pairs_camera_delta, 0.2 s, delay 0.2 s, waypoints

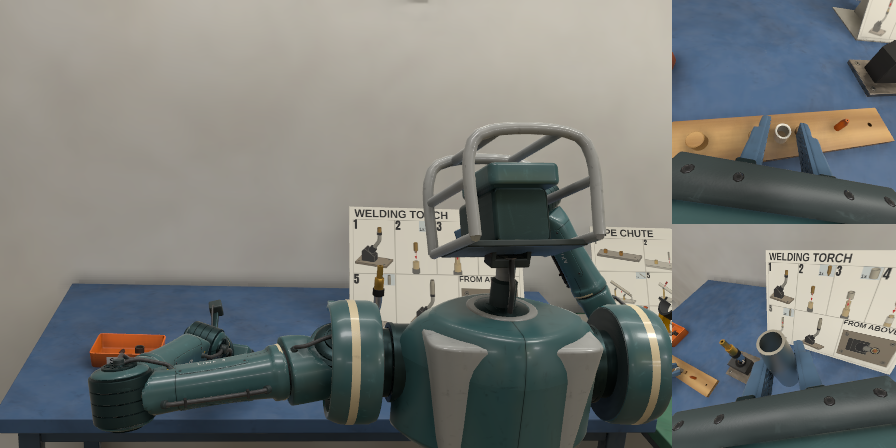R 269 18 1721, -54 31 78, 79 -13 60, 25. L -201 282 1639, 13 37 92, 98 12 -19, 33. Base. Camera 766, 5 -96 -27

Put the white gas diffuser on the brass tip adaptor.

R: position x=+0 y=+0 z=+0 rotation rx=+0.1 ry=-0.2 rz=-0.4 grip=-25 | L: position x=+0 y=+0 z=+1 rotation rx=+0.3 ry=-0.7 rz=-0.5 grip=-19 | base forward=+0 left=+0 turn_left=+0.0
